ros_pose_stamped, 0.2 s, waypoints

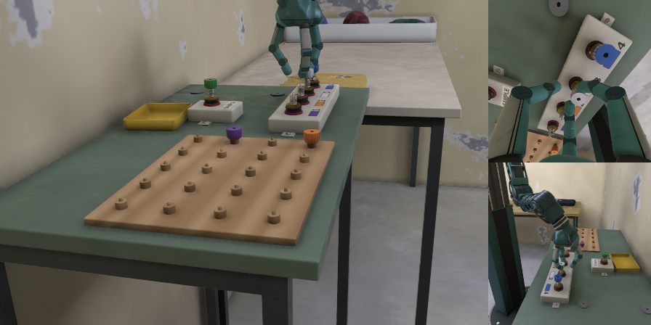R 486 -220 84, 0 0 -100, -97 -23 0, 33, tips 0 -25 152, 21 12 152, -22 12 152. Base. Camera -71 785 292, 54 -77 -34, -82 -57 -4
pose: {position: {x: 0.4859, y: -0.2197, z: 0.0845}, orientation: {x: -0.785, y: 0.619, z: 0.000, w: 0.000}}
gripper: {position: 0.0328}
thumb: {thumb_x: 0.0000, thumb_y: -0.0247, thumb_z: 0.1521}
index: {index_x: 0.0213, index_y: 0.0123, index_z: 0.1520}
middle: {middle_x: -0.0215, middle_y: 0.0124, middle_z: 0.1520}
base: {forward: 0.0000, left: 0.0000, turn_left: 0.000}

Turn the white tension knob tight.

pose: {position: {x: 0.4739, y: -0.2127, z: 0.0844}, orientation: {x: -0.786, y: 0.618, z: -0.001, w: 0.001}}
gripper: {position: 0.0339}
index: {index_x: 0.0217, index_y: 0.0130, index_z: 0.1519}
middle: {middle_x: -0.0218, middle_y: 0.0125, middle_z: 0.1520}
